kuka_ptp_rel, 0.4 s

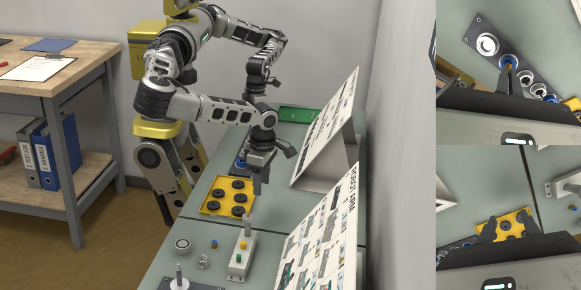R joints 103 80 -122 115 -96 72 -132, 353 -371 93, 0 0 -100, -23 -97 0, 52. L joints 66 27 -92 126 65 -92 127, 275 50 72, 0 0 -100, 46 -89 0, 5. Torso joints 435. Base. Camera 476 -1458 821, -19 85 -48, 98 21 -1

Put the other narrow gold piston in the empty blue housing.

L: PTP_REL {A1 -0.99, A2 0.07, A3 -1.00, A4 -0.78, A5 -1.58, A6 0.95, A7 -0.45}
L: GRIP(0.0)
